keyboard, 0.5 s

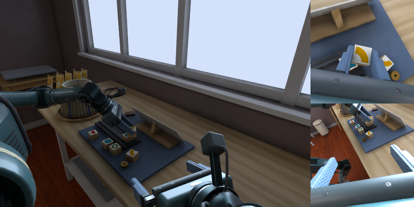R 19 278 280, -39 40 83, 91 2 42, 110. L -95 403 653, 66 75 7, 10 0 -99, 35. Base. Camera 502, 0 41 91, 100 0 0

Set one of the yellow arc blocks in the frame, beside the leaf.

L> a29 w33 q20 x35
